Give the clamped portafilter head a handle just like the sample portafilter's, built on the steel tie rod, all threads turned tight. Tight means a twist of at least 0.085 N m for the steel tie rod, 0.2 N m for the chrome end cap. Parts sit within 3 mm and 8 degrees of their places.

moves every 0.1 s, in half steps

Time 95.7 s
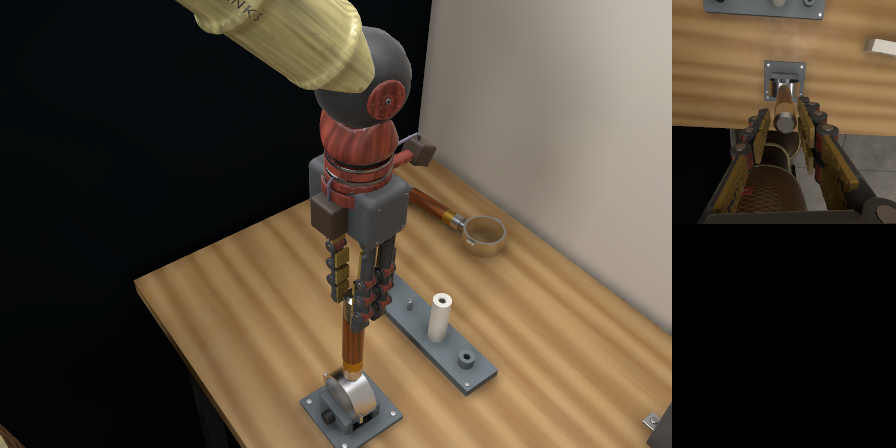C543 R506642374500600500566500425033e436505336

hold
hold
hold
R497496499500454500500
R497496499500408500500
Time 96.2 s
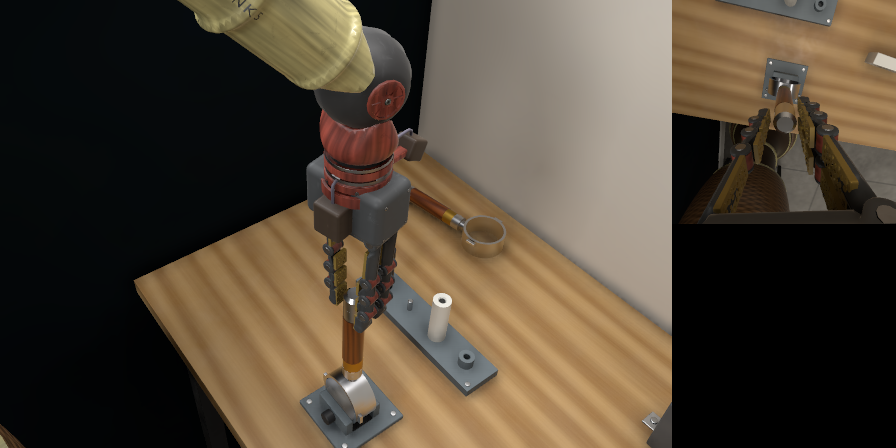C543 R506642374500600500582500443033e436504336

R497496499500390500500
R497498499500390500500
R497498499500390500500
R497496499500390500500
R497496499500390500500
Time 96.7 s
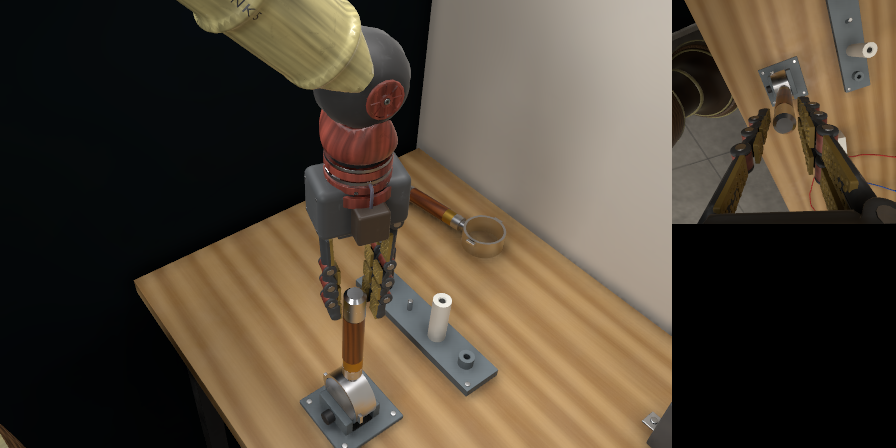C543 R506642374500600500595500532033e436504336

R497498499500390500500
R499498498500390500500
R499496498500390500500
R497496499500390500500
R497498499500390500500e508500507
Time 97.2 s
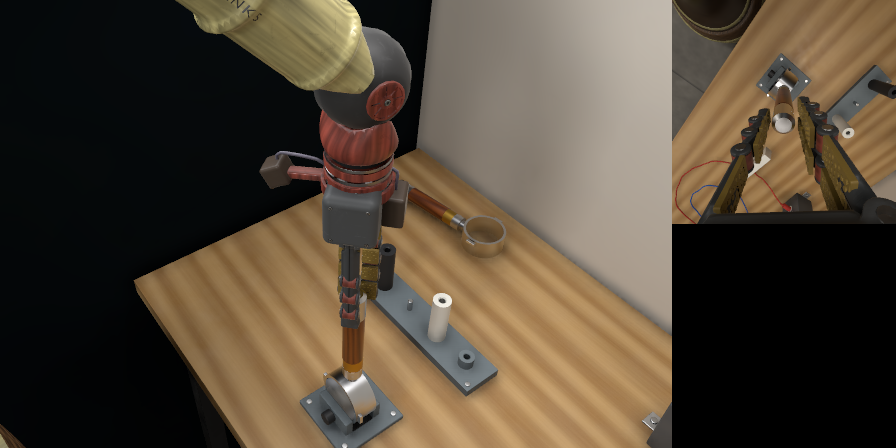C543 R506642374500600500510500599033e436504335

R497498499500390500500
R497496499499390498500
R497498499499390498500
R497496499498390501500
R497496499498390501500
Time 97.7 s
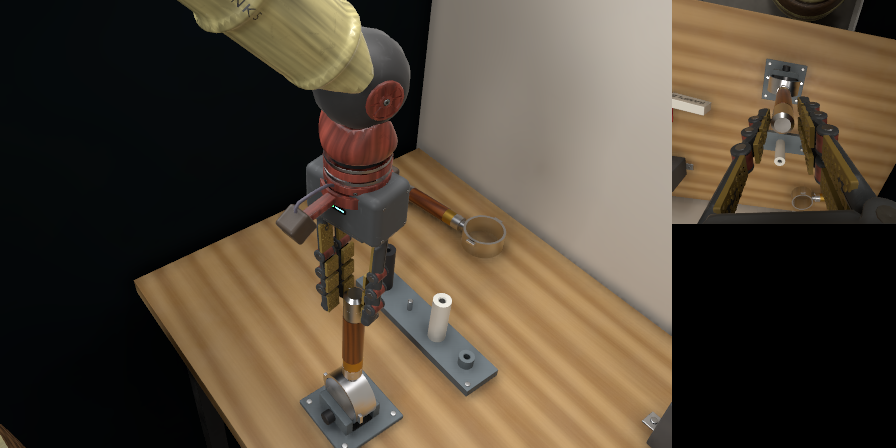C543 R506642374500600500419500559033e436504336

R500496500500390500500
R499496498500390500500
R497496499500390500500
R497496499500390500500
R497496499500390500500
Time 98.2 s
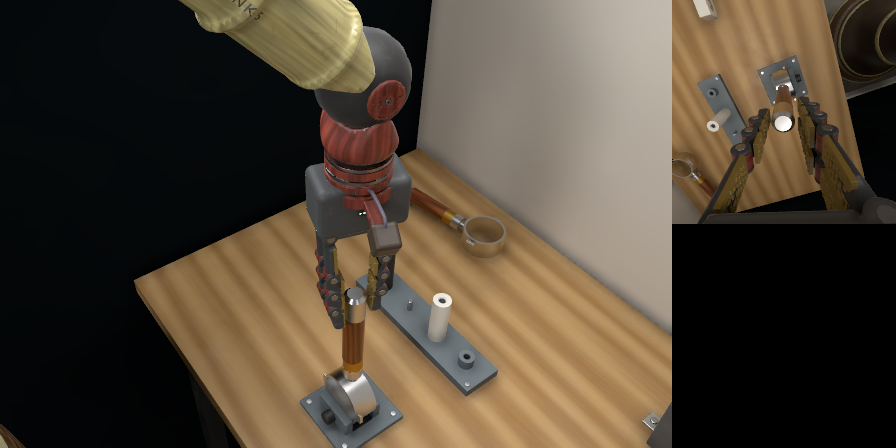C543 R506642374500600500408500460033e436504336

R497498499500390500500
R498498501499390498500
R500496500499390498500
R497496499500390500479
R497496497500390500500
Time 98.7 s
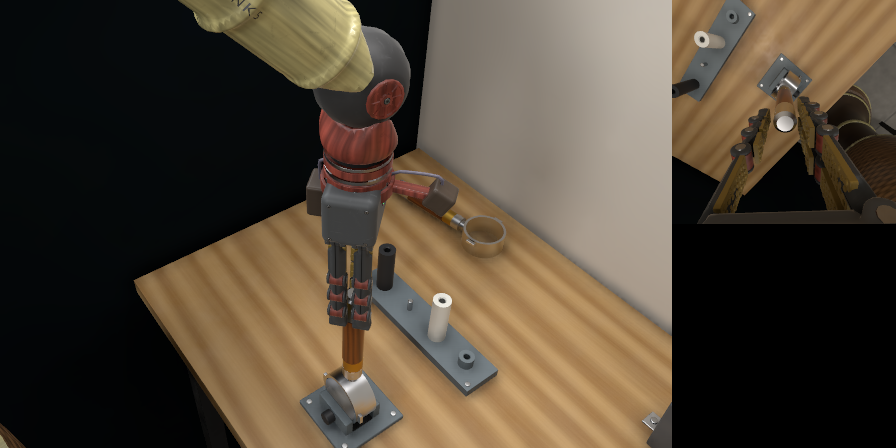C543 R506642374500600500488500401033e436504336

R497496499500398500500
R497496499500436500500
hold
R497498499500496500500
R497498499500500500500
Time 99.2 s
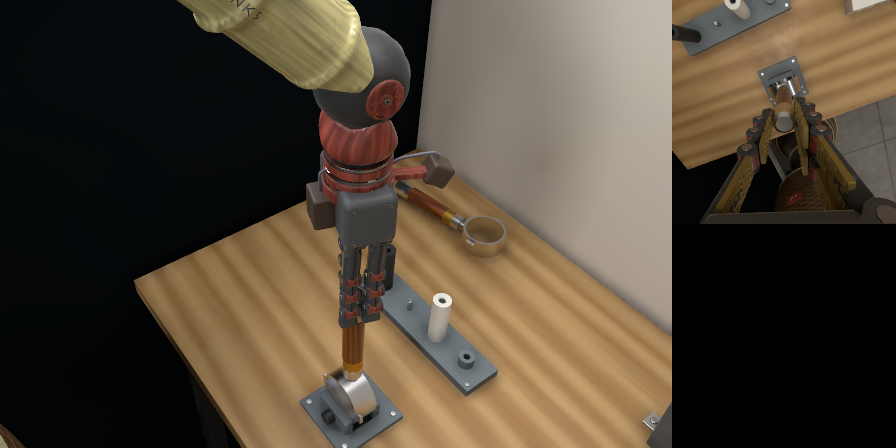C543 R506642374500600500527500404024e436504336

hold
hold
R497498499500546500500
R497498499500592500500
R497498499500610500500
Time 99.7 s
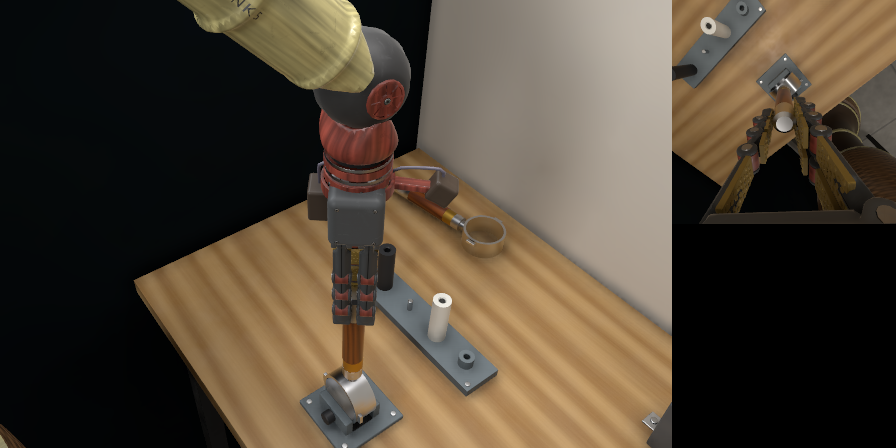C543 R506642374500600500483500401024e436504336

R497498499502610499500
R497498499502610499500
R497498499500610500500
R496498500500610500500
R496498500502610499500
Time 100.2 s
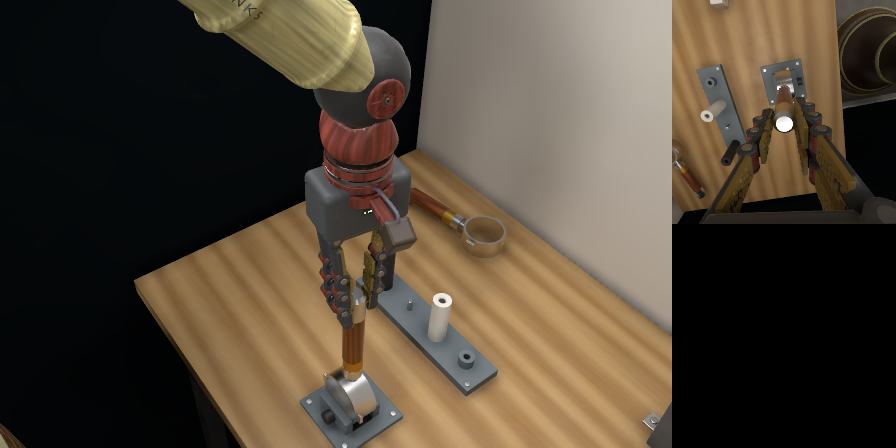C543 R507642374500600499406500465024e436504336

R496498500502610499500
R496498500502610499500
R496498500502610499500
R496498500502610499500
R496498500500610500500
